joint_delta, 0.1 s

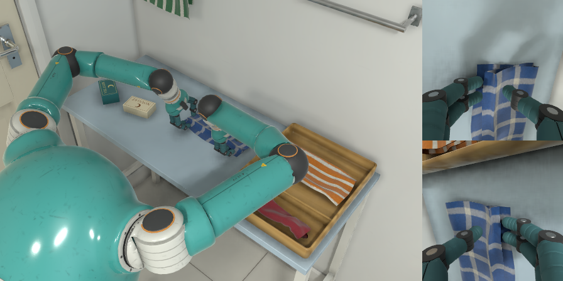R joints 120 45 -81 101 -115 81 86, 593 -21 33, 46 -1 -89, -89 0 -46, 26, tips 0 -22 145, 12 21 147, -12 21 147. L joints 105 69 -70 114 -117 78 73, 592 169 33, 46 -1 -89, 89 0 46, 27, tips 0 22 146, 12 -21 146, -12 -21 146. Torso joints 314. Base. Camera -205 -614 966, 56 48 -68, 66 -75 1

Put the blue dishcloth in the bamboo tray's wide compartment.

R506497523472584523458501t500499500i500500500m500500500 L517493512470591534465501t500500500i500501500m500500500 B500500500
